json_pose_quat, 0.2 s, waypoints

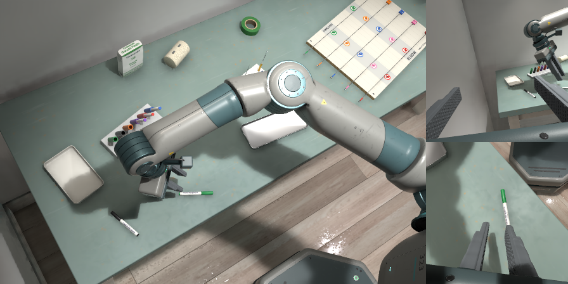R 653 -174 60, -36 -21 -91, -1 97 -22, 28. L 616 278 227, 69 -72 -9, -72 -69 -4, 128. Camera 645 231 1133, -4 -45 -89, -97 -21 15
{"right": {"position": [0.653, -0.174, 0.060], "rotation": [0.184, -0.014, -0.976, 0.112], "gripper": 0.028}, "left": {"position": [0.616, 0.278, 0.227], "rotation": [0.252, 0.675, -0.302, 0.625], "gripper": 0.128}}

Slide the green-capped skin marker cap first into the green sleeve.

{"right": {"position": [0.633, -0.163, 0.034], "rotation": [0.212, 0.146, -0.966, 0.033]}, "left": {"rotation": [0.251, 0.675, -0.303, 0.625]}}
